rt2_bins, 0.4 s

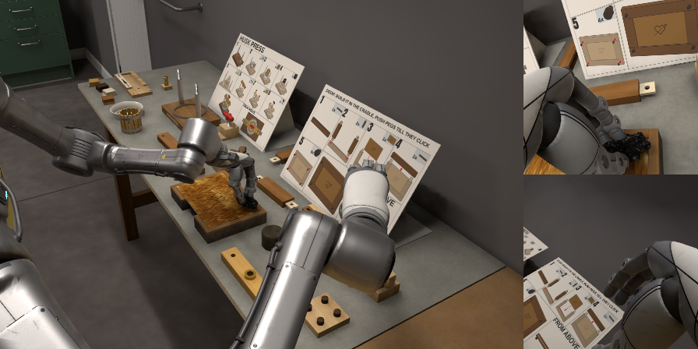R 657 -255 300, 48 52 -71, 49 51 71, 55, tips 13 15 134, 25 87 135, 6 87 135, -11 87 131. L 646 147 76, 9 -17 -98, -87 -49 1, 10, tips 16 -32 134, 25 -57 135, 7 -60 136, -11 -47 60. Base. Camera 178 -784 791, 41 74 -53, 88 -48 0

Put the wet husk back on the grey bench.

0 127 128 128 128 128 128 119 128 128 128 128 128 128 128 128 128 128 128 128 99 194 137 128 128 128 255 128 127 127 128 129 127 128 130 127 128 128 128 128 128 128
